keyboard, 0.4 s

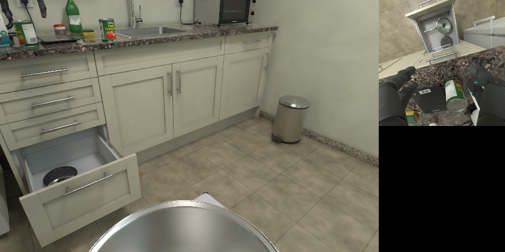R -649 63 1036, -6 99 13, -92 0 -39, 103, tips 18 -60 147, 18 59 146, -18 59 146, -18 -59 146. Camera 1119, 1 48 88, 100 -1 0

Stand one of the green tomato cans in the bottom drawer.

> a9 f2 w21 k6 e14 l2
